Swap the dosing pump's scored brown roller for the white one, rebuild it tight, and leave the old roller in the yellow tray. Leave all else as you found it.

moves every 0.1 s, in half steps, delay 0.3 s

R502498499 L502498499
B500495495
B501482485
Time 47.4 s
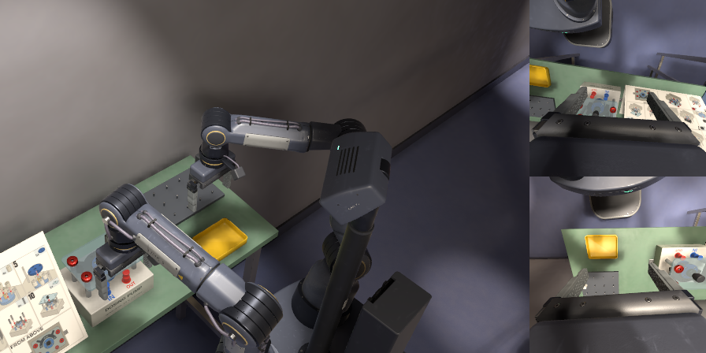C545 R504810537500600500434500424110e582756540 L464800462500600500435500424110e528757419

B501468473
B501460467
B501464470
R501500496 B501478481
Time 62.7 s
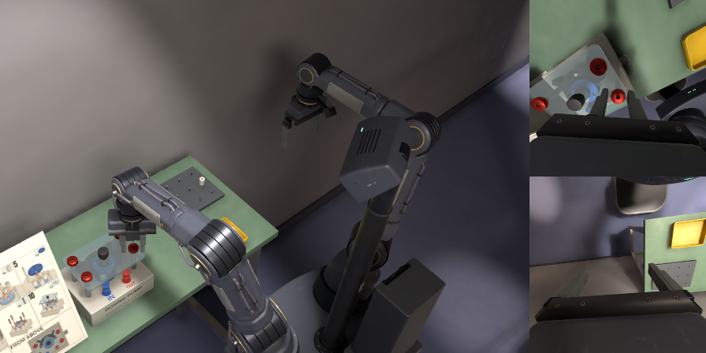C545 R563810602500600500427500432110e626757556 L460838513500600500599500516033e510759456

L502498499500592500500
L501498497500612500500
L502498499500616500500
L502498499500614500500
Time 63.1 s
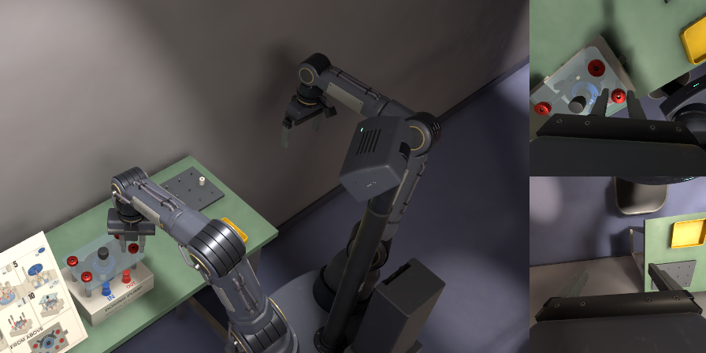C545 R563810602500600500427500432110e626757556 L460838513500600500600500491033e510759456

L502498499502614499500
L501500497502616499500
L501500497500616500500
L502498499501618502500
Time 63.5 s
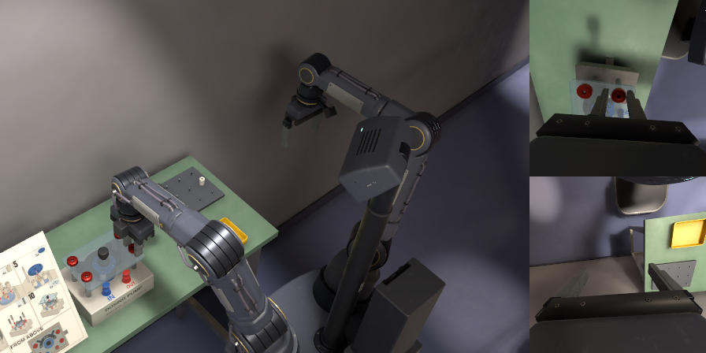C545 R563810602500600500427500432110e627757556 L460838513500600499557499418033e509759455

L502498499501616502500
L501500497500614500500
L501500497500614500500
L502498499500618500500
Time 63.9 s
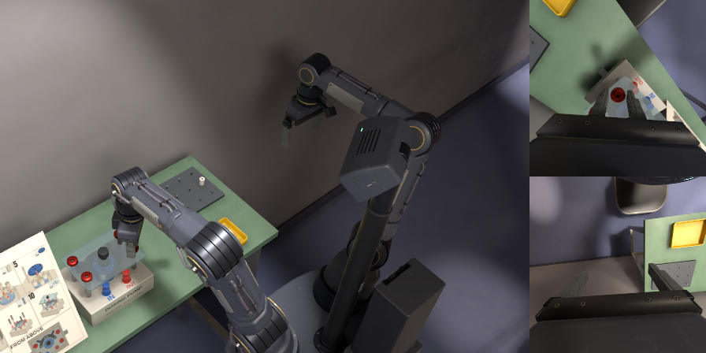C545 R563810602500600500427500432110e627757556 L460838513500600500473500404033e509759455

L502498499500618500500
L502498499500614500500
L502498499501614502500
L502498499501618502500
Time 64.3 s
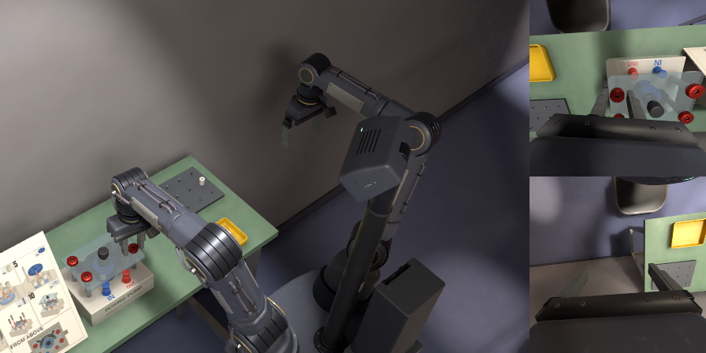C545 R563810602500600500427500432110e627757556 L460838513500600500408500460033e508760454

L501500497500614500500
L501500497500614500500
L502498499500616500500
L502498499500616500500
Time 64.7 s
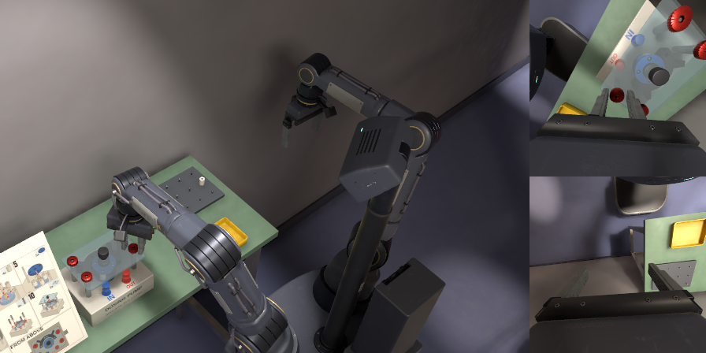C545 R563810602500600500427500432110e627757556 L460838513500600500410500545033e508760454

L502498499500616500500
L501500497500614500500
L501500497502606499468e493504492
L502498499502568499500
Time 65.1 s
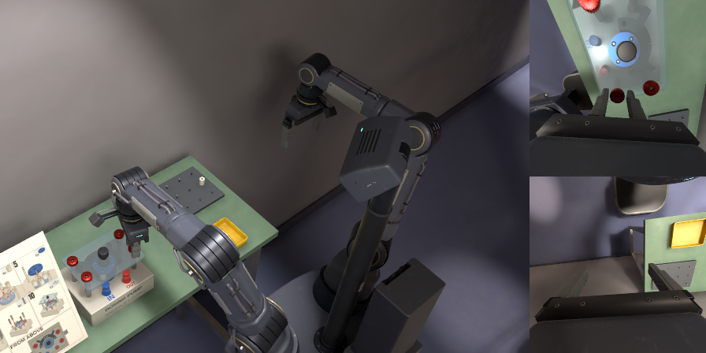C545 R563810602500600500427500432110e627757556 L460838513500600499477501597033e507760453

L502498499501522502500
L502498499501504502500
hold
hold
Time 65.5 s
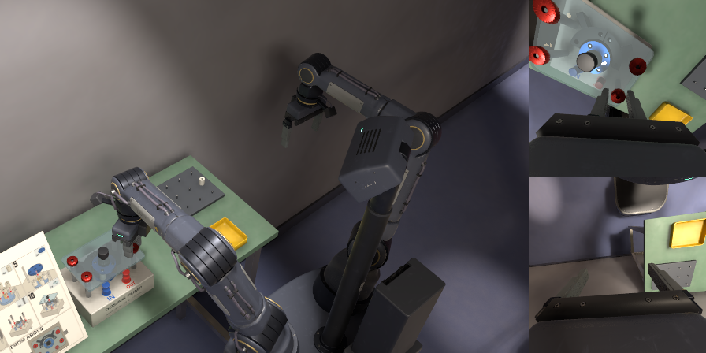C545 R563810602500600500427500432110e627757556 L460838512500600500538500592030e506761452

L502498499500492500500
L502498499500452500500
L502498499500408500500
L502498499500386500500
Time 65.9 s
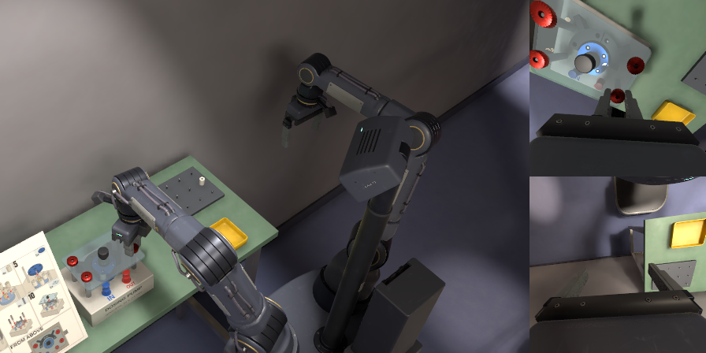C545 R563810602500600500427500432110e627757556 L460838513500600500538500593025e507761452

L502498499500382500500
L502498499500384500500
L502498499500386500500
L500498500500386500500
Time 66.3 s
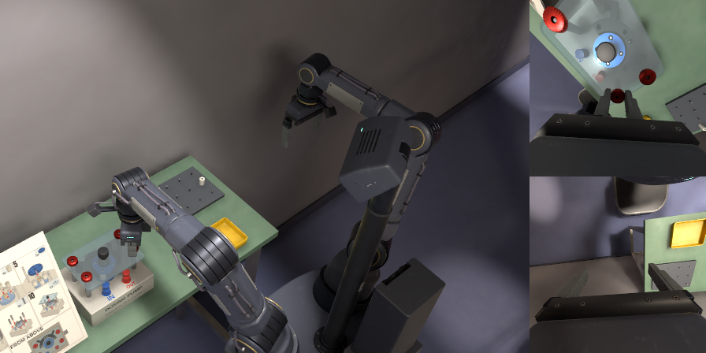C545 R563810602500600500427500432110e626757556 L460838512500600500470500596025e507760453

L500498500500384500500
L501498502500386500500
L501498502500384500500
L500498500500384500500
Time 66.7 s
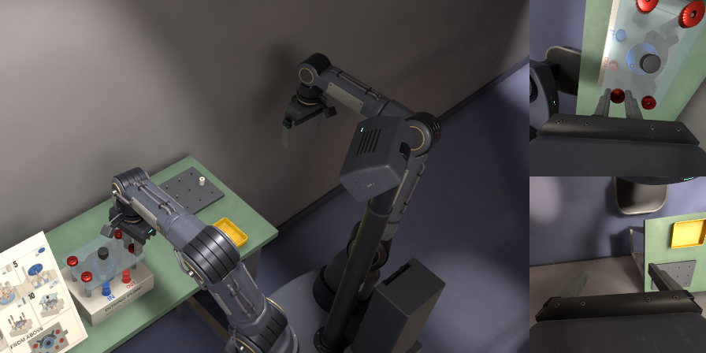C545 R563810602500600500427500432110e626757556 L460838512500600500408500539025e508760453

L498498501500382500500
L498498501500384500500
L498498501500384500500
L498498501501382502500
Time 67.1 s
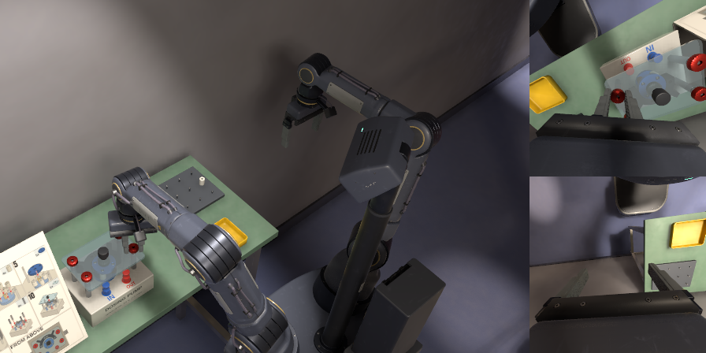C545 R563810602500600500427500432110e626757556 L460838512500600499411500454025e508760454

L498498501501386502500
L498498501501382502500
L497498499501382502500
L497498499500382500500
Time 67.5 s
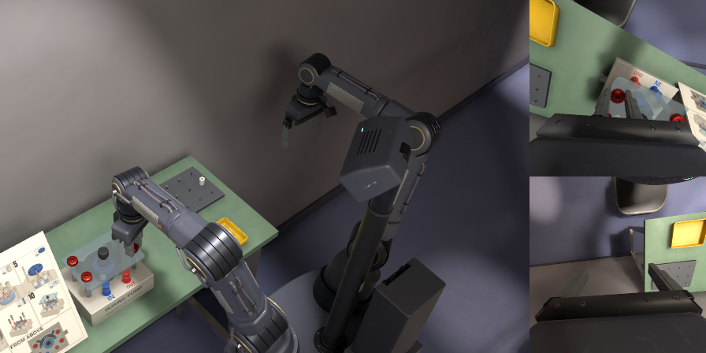C545 R563810602500600500427500432110e626757556 L460838512501600500478500402025e509759455

L497498499500386500500
L497498499498386501500
L497498499498382501500
L497498499498382501500
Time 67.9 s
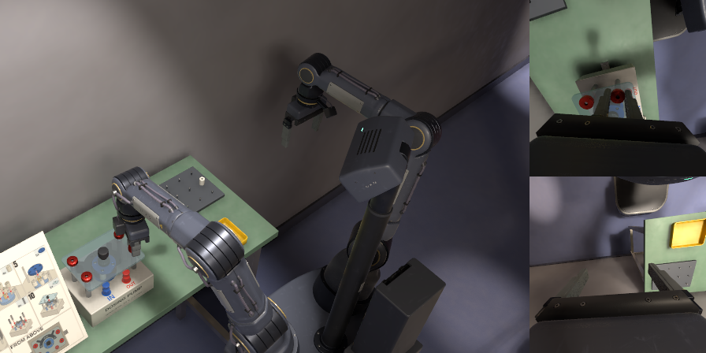C545 R563810602500600500427500432110e626757556 L460838513501600500562500421025e510759455

L499498498500394500500
L499498498500432500500
hold
L499500498500496500500
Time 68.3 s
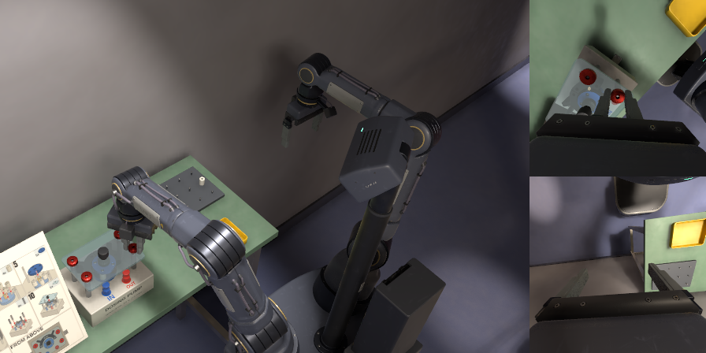C545 R563810602500600500427500432110e626757556 L460838513500600500600500496025e510759456

hold
hold
L499500498500500500510
L499500498500500500508
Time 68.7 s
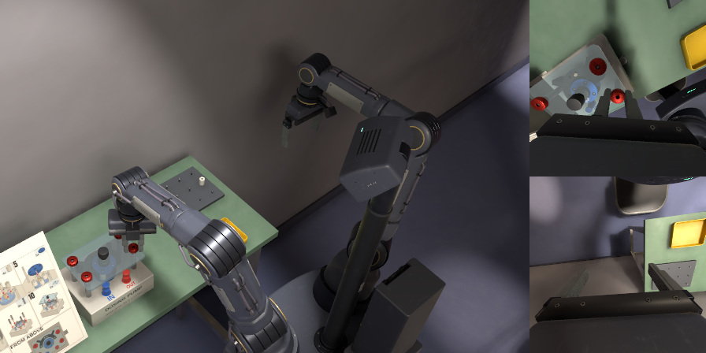C545 R563810602500600500427500432110e626757556 L460838513500600500599500517025e510759456

hold
hold
L501498497500510500500
L503498497500550500500
L501498497500592500500
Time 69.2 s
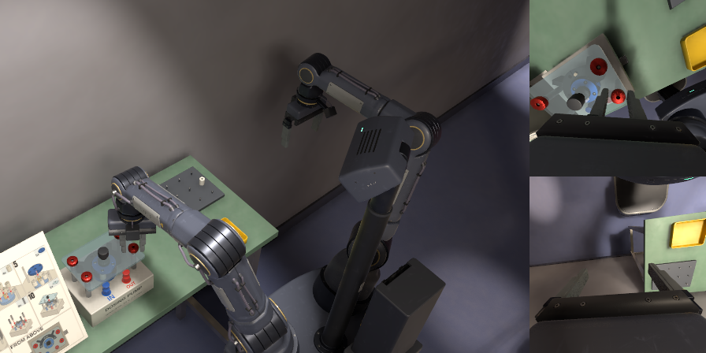C545 R563810602500600500427500432110e626757556 L460838513500600500599500517033e510759456

L502498499500612500500
L502498499500614500500
L502498499500618500500
L501500497502614499500
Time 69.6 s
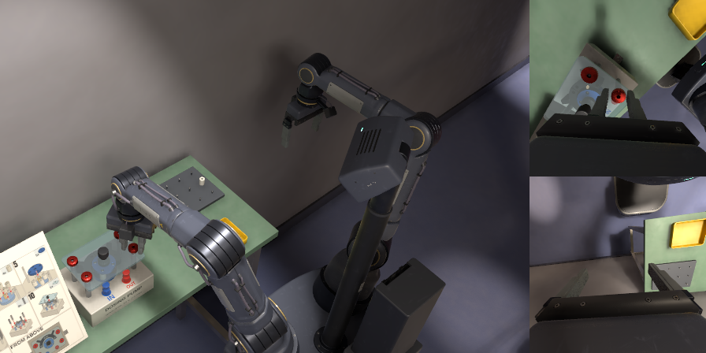C545 R563810602500600500427500432110e627757556 L460838513500600500592500460033e510759456

L502500499502616499500
L501498497501616502500
L502498499501618502500
L501498497500614500500
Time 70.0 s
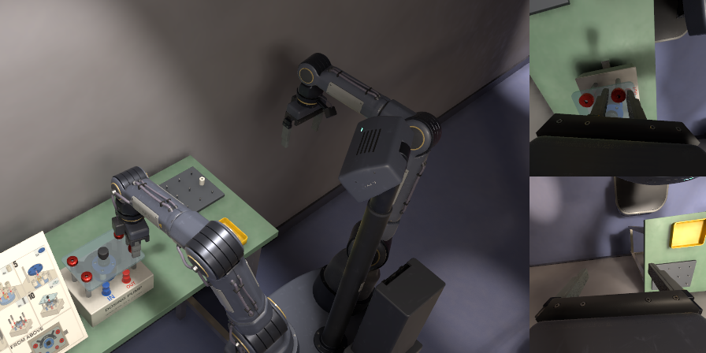C545 R563810602500600500427500432110e627757556 L460838513501600500528500404033e509759455

L502500499500616500500
L502500499500614500500
L501498497500614500500
L501498497500616500500
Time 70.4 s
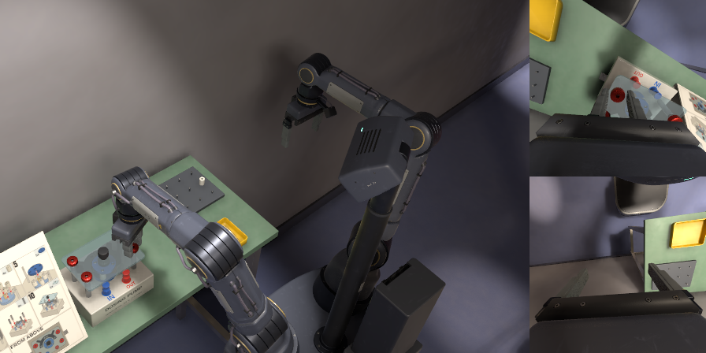C545 R563810602500600500427500432110e627757556 L460838513500600500443500418033e509759454

L502498499501618502500
L502498499501616502500
L501498497500616500500
L502500499500618500500
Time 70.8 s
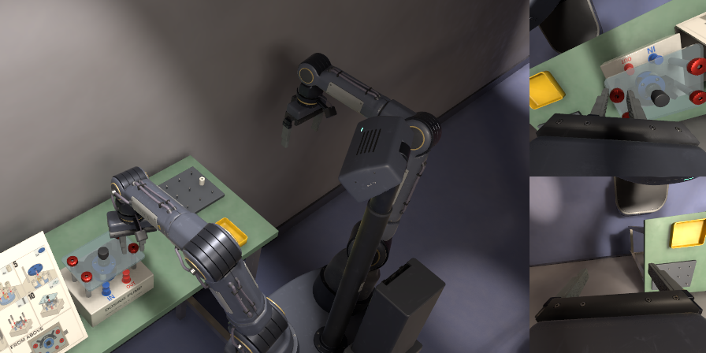C545 R563810602500600500427500432110e627757556 L460838513500600500400500490033e508760454

L502500499500618500500
L502498499500616500500
L501498497500616500500
L502498499500618500500
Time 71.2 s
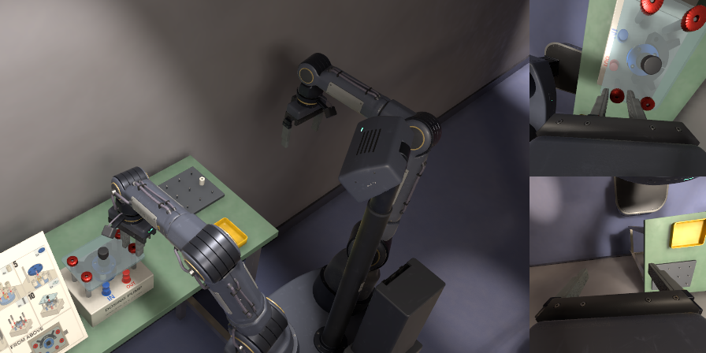C545 R563810602500600500427500432110e627757556 L460838513500600500429500571033e508760453

L502500499502614499500
L500500500503608501468
L501498497501568502500
L502498499500526500500
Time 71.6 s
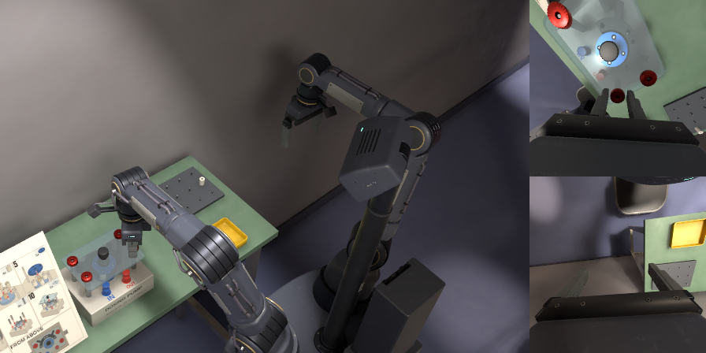C545 R563810602500600500427500432110e627757556 L460838513501600500509500600033e507760453

L502498499
hold
hold
L502498499500492500500
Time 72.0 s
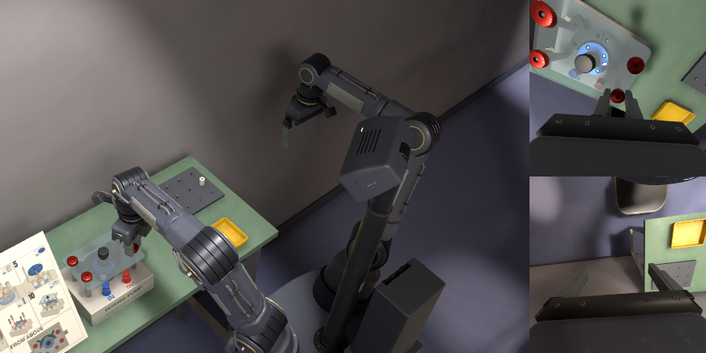C545 R563810602500600500427500432110e627757556 L460838513500600500539500592025e507760453

L502498499500450500500
L502498499500406500500
L502498499500388500500
L502498499500384500500
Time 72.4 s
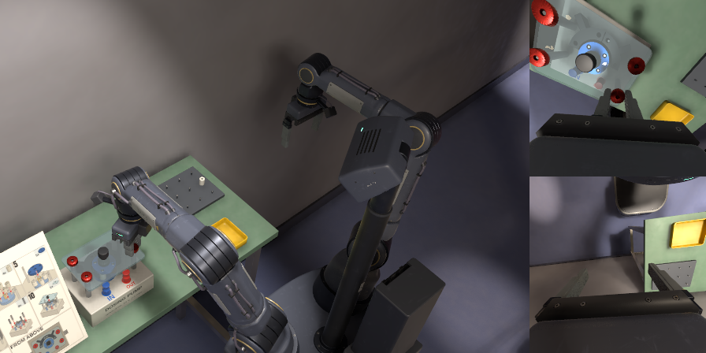C545 R563810602500600500427500432110e626757556 L460838513500600500524500597025e507760453

L502498499500384500500
L500498500500382500500
L500498500500386500500
L500498500500384500500
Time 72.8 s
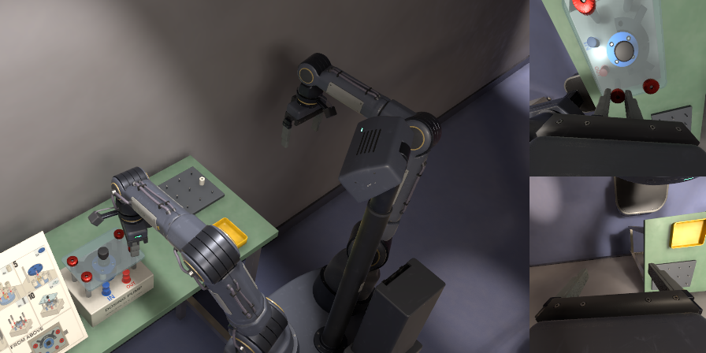C545 R563810602500600500427500432110e626757556 L460838512500600500441500581025e508760453

L500498500499382498500
L500498500499382498500
L500498500500384500500
L498498501500382500500
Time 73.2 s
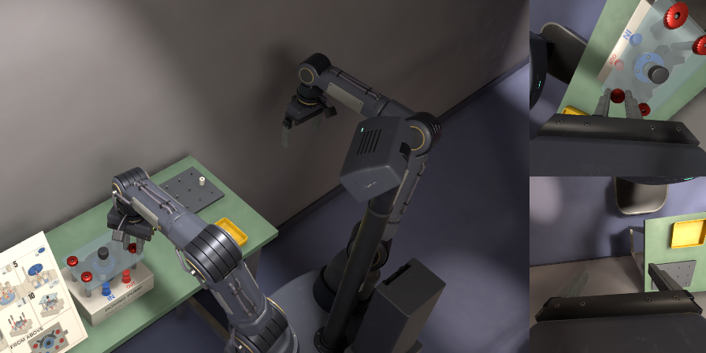C545 R563810602500600500427500432110e626757556 L460838512500600500400500507025e509760454

L498498501500384500500
L498498501500386500500
L498498501500382500500
L498498501500384500500
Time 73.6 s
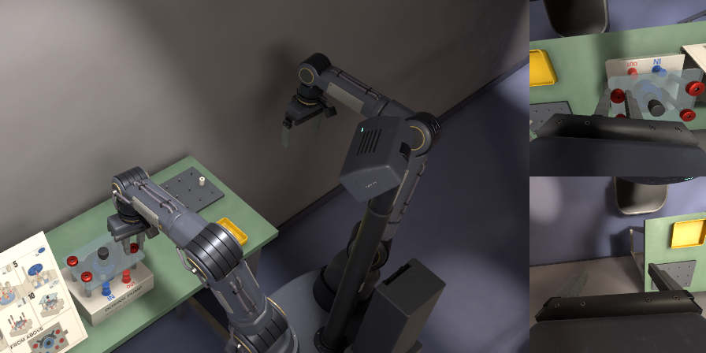C545 R563810602500600500427500432110e626757556 L460838512500600499431500428025e509759455

L498498501501382502500
L497498499501384502500
L497498499500384500500
L497498499498386501500e496502499
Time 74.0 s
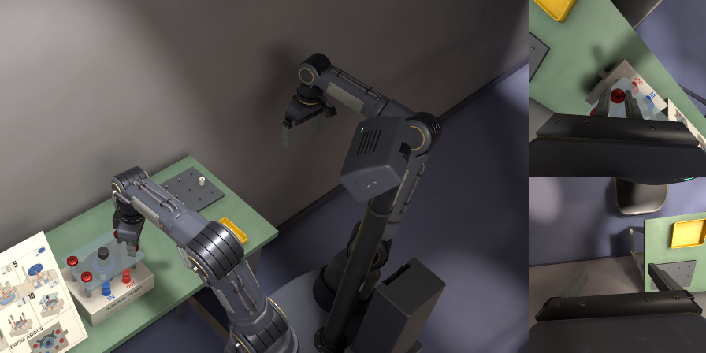C545 R563810602500600500427500432110e626757556 L460838512501600500501500400025e509759455

L497498499498382501500
L497498499500382500500
L499498498500382500500
L499498498500394500500
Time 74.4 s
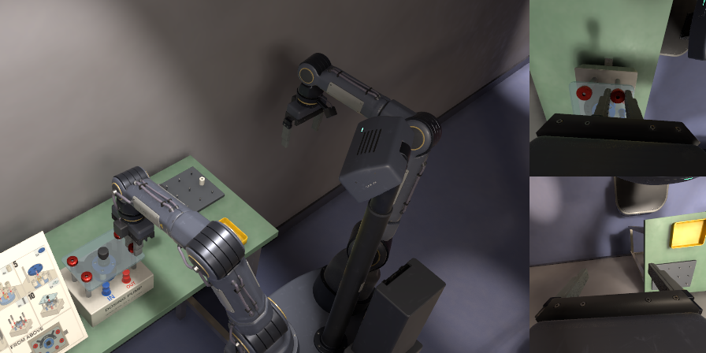C545 R563810602500600500427500432110e626757556 L460838513500600500584500445025e510759455

L499498498500432500500
hold
L499498498500496500500
hold
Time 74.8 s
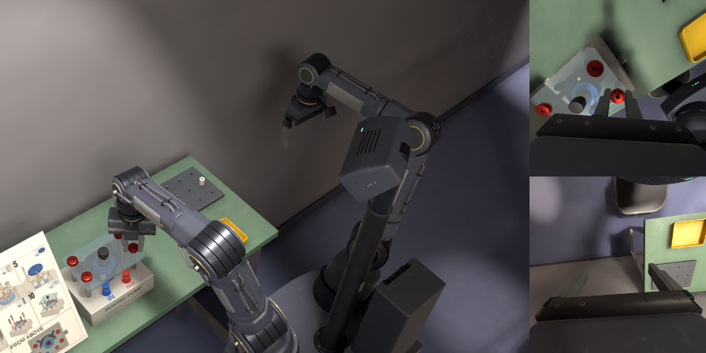C545 R563810602500600500427500432110e626757556 L460838513500600500599500515025e510759455

hold
L499498498500502500510
L499498498500502500507
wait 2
L501500497
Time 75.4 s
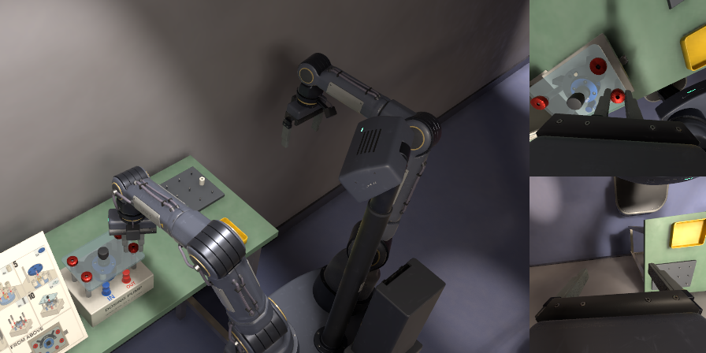C545 R563810602500600500427500432110e626757556 L460838513500600500599500517025e510759456

hold
L501498497500508500500
L502498499500548500500
L502498499500592500500
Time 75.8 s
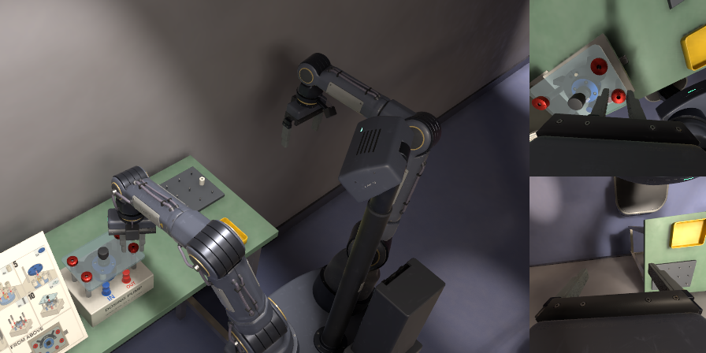C545 R563810602500600500427500432110e626757556 L460838513500600500599500516032e510759456

L502500499500614500500
L501500497500616500500
L501498497500616500500
L501498497500616500500
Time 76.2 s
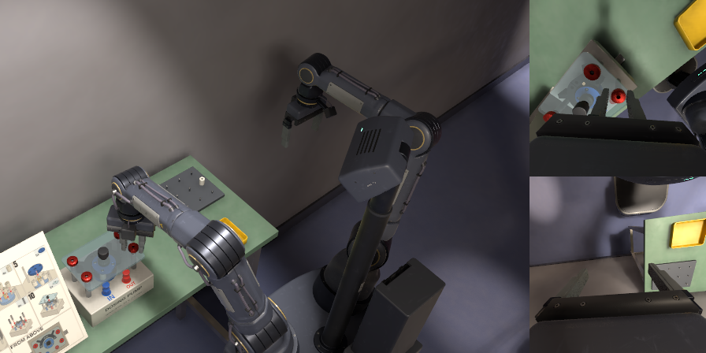C545 R563810602500600500427500432110e626757556 L460838513500600500595500470032e510759455

L502498499500618500500
L502498499500616500500
L502498499500616500500
L501500497500616500500
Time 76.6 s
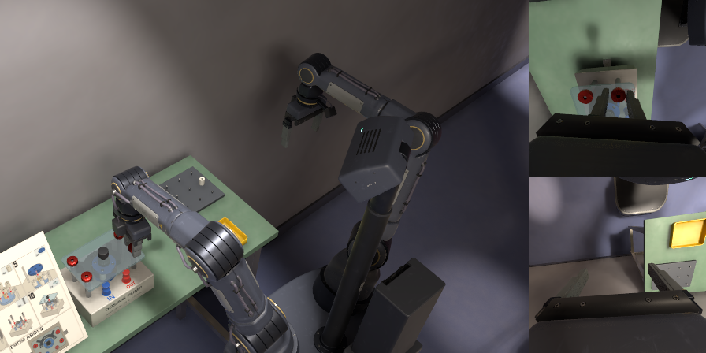C545 R563810602500600500427500432110e627757556 L460838513500600500538500408032e509759455

L501500497500616500500
L502498499502616499500
L502498499502618499500
L502498499500616500500
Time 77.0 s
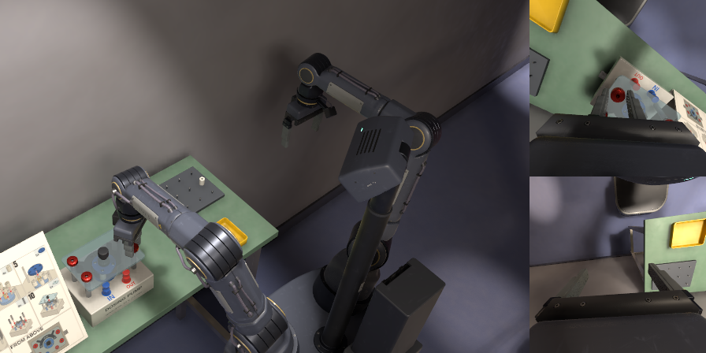C545 R563810602500600500427500432110e627757556 L460838512500600499453500412032e509760454

L502498499501614502500
L502498499501616502500
L501500497500616500500
L501500497500618500500
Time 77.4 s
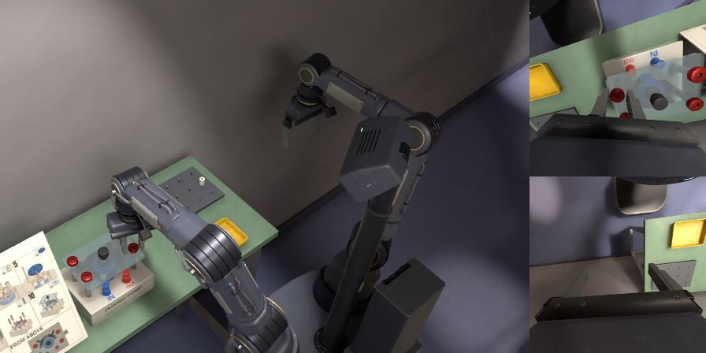C545 R563810602500600500427500432110e627757556 L460838513500600500402500480032e508760454

L500498500500616500500
L502498499501616502500
L502500499501616502500
L501498497500616500500
